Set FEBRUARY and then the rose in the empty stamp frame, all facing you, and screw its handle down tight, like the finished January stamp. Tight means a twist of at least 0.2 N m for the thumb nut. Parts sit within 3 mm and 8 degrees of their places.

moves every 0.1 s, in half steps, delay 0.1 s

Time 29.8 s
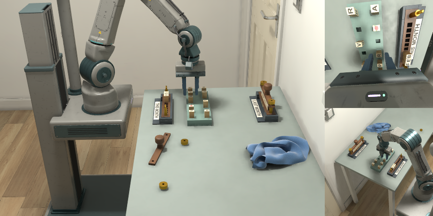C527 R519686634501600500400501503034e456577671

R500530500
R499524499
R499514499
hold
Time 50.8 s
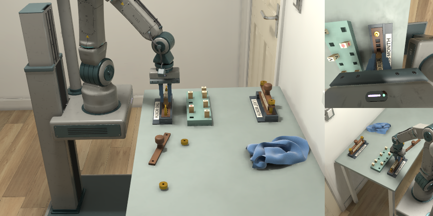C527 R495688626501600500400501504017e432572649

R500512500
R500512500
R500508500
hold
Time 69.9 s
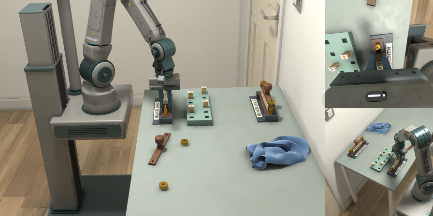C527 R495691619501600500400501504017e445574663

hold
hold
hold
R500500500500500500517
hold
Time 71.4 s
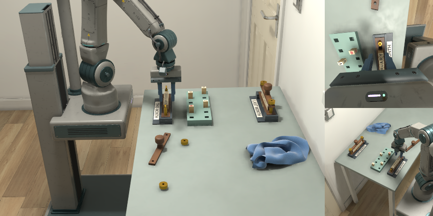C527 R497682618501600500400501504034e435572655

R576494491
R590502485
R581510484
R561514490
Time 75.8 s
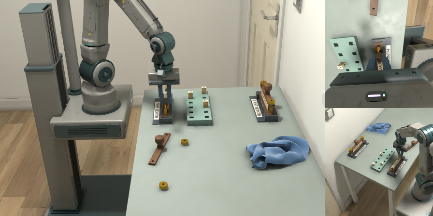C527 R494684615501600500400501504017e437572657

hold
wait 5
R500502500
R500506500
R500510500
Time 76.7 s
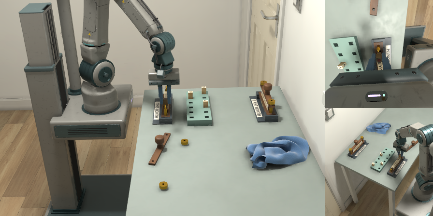C527 R494684615501600500400501504017e438572657

R500510500
R500512500
R500512500
R500512500
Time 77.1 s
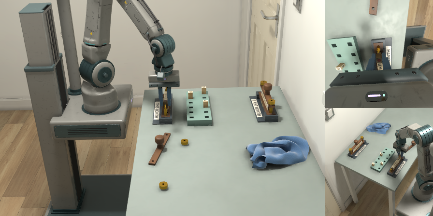C527 R494686615501600500400501504017e441573659

R500512500
R500512500
R500514500
R500512500
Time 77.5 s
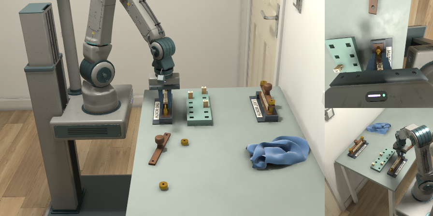C527 R494689615501600500400501504017e445573661

R500512500
R500508500
R500506500
hold
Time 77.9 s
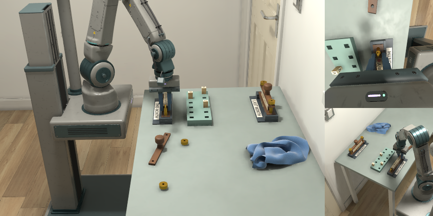C527 R494691615501600500400501504017e448574662

R500500500
hold
R500500500501500501517
hold
hold
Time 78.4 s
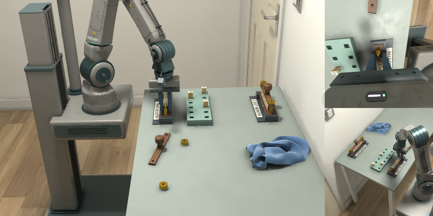C527 R494691615501600500400501504031e449574663

R500498500
hold
hold
hold
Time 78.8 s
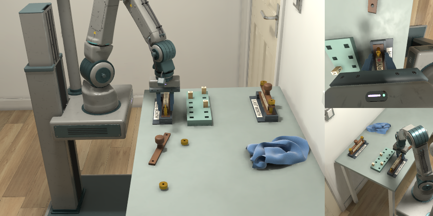C527 R495691615501600501400501504034e449574663

R500484497500500500522
R500470492497500500500
R500462475490502499500
R497466455480506500500e466494489
R495476425463510503500
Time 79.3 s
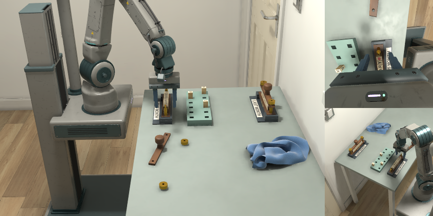C527 R494686612501600498400501504056e443573660

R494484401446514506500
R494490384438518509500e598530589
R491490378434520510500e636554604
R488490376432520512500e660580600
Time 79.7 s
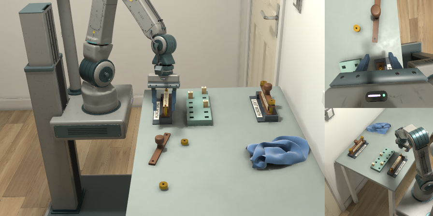C527 R493682595496594467401500513056e450575668

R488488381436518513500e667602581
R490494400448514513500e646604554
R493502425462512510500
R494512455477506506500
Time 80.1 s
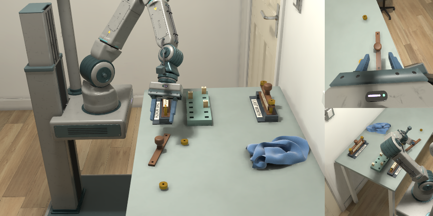C527 R491680572482572433403500526056e480592684

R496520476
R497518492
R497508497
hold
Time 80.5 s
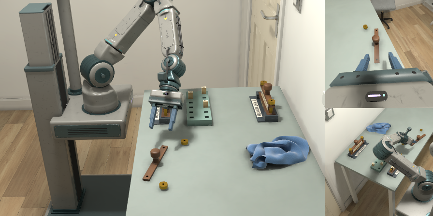C527 R490683565478565427404500528056e490601684

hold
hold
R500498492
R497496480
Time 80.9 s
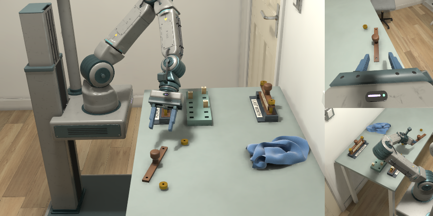C527 R490683565478565427404500528056e490601684

R493494451
R488494424499502499500
R487494411
R488496418
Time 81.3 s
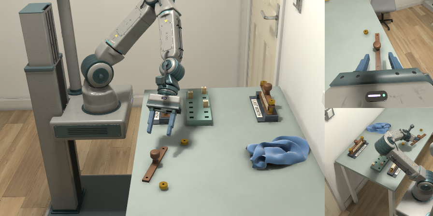C527 R488682554478564427404500529056e492600675

R493500445
R496508470
hold
hold
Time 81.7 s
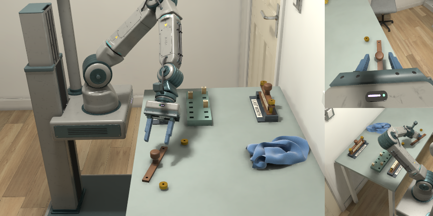C527 R486682544478564427404500529056e494600663

R500500500
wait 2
R499510493
R496522487
R493536479501500501500
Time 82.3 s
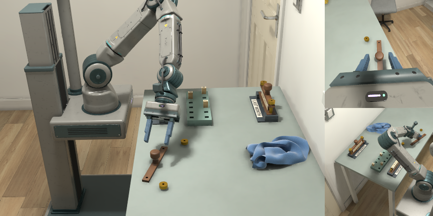C527 R486683544478564426404500529056e495600663

R493542476
R494538477
R496530482
R497518489
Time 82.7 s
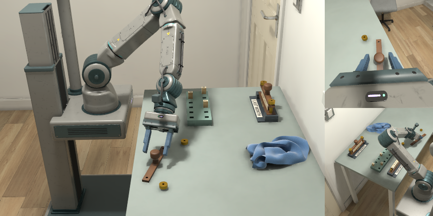C527 R485690539477564427404499529056e499605656

R497512494
hold
hold
hold
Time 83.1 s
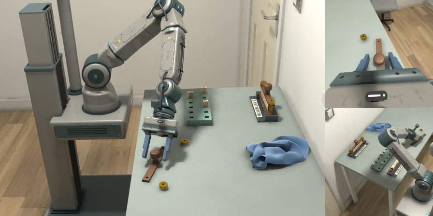C527 R484693538477564427404500529056e500607654

R500500500500500500460
R500500500500500500460
R500500500500500500460
R500500500500500500490
R500500500500500500490
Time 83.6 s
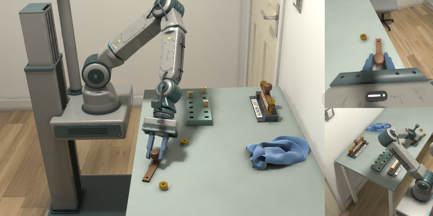C527 R484693538477564427404500529030e500607654

R500500500500500500490
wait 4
R500484500
R501466504
R503448517500498500500
R504442533
R503448554500496500500
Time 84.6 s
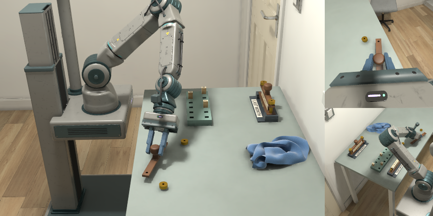C527 R485688539478564427404500529030e497603656

R506458571500494500500e468476584
R509468590500492500500e465482601
R512470605499492501500e457484609
R509472610499492501500e445486612
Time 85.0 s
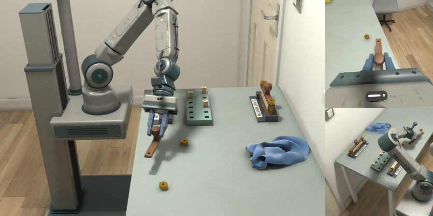C527 R486678553481565426403500525030e489597672

R509474610500492500500e438492611
R512476610500490500500e430496608
R512474610500492500500
R510474612499492501500
